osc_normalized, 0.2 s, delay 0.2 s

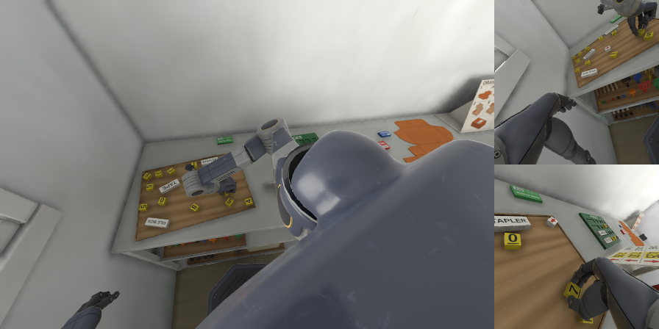R 408 -257 37, 0 0 -100, -8 -100 0, 20, tips 15 31 123, 24 65 125, 6 66 124, -10 40 62, -21 39 56. L 280 211 153, 0 0 -100, -94 33 0, 96, tips 15 12 123, 21 -106 124, 4 -106 125, -13 -107 122, -28 -104 102. Base. Head -47 52. Camera 84 -55 706, 42 -45 -79, -73 -69 0

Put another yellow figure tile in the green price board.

[-0.065, -0.213, 0.082, 0.000, 0.000, -0.071, 0.89, -0.006, -0.029, 0.020, 0.001, 0.016, 0.006, 0.000, 0.017, 0.012, 0.000, 0.003, -0.008, -0.002, 0.001, -0.009, 0.000, 0.000, 0.000, 0.000, 0.000, 0.000, -1.00, 0.000, 0.000, 0.000, 0.000, 0.000, 0.000, 0.000, 0.000, 0.000, 0.000, 0.000, 0.000, 0.000, 0.000, 0.000, 0.000, 0.000, 0.000, 0.000, 0.000]
